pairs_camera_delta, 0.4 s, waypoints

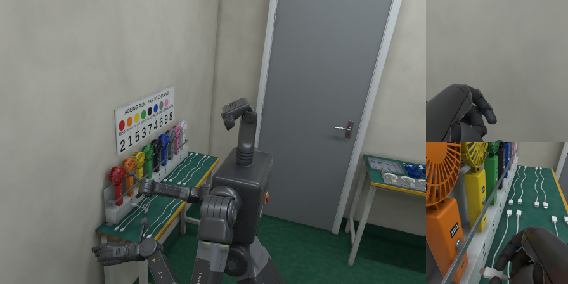R -397 289 1682, -57 63 53, 39 -35 85, 2, tips 18 34 106, 19 57 108, 7 45 63, -10 43 56, -22 42 51. L -411 415 1178, -57 38 73, 82 21 54, 12, tips 17 -28 107, 17 -66 108, 7 -44 74, -10 -40 66, -22 -40 59. Base. Camera 1023, 7 -92 -38

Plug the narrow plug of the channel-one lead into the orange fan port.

R: position x=-19 y=-5 z=+8 rotation rx=-0.8 ry=+0.3 rz=-2.1 grip=-2 thumb thumb_x=+2 thumb_y=+20 thumb_z=-11 index index_x=+4 index_y=-19 index_z=-13 middle middle_x=+0 middle_y=-1 middle_z=+0 ring ring_x=-1 ring_y=+0 ring_z=+0 little little_x=+1 little_y=+0 little_z=+0 | L: position x=+0 y=+0 z=+0 grip=+1 thumb thumb_x=+0 thumb_y=+0 thumb_z=+0 index index_x=+0 index_y=+0 index_z=+0 middle middle_x=+0 middle_y=+0 middle_z=+0 ring ring_x=+0 ring_y=+0 ring_z=+0 little little_x=+0 little_y=+0 little_z=-1 | base forward=+0 left=+0 turn_left=+0.0
